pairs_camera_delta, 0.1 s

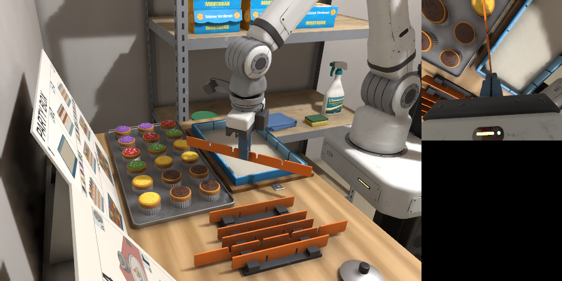R 77 29 797, 2 84 55, 44 -50 75, 1. Base. Camera 1250, 2 -89 -46

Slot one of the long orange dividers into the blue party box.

position x=-4 y=-17 z=+35 rotation rx=+1.5 ry=+13.3 rz=+6.0 grip=-1 | base forward=+0 left=+0 turn_left=+0.0
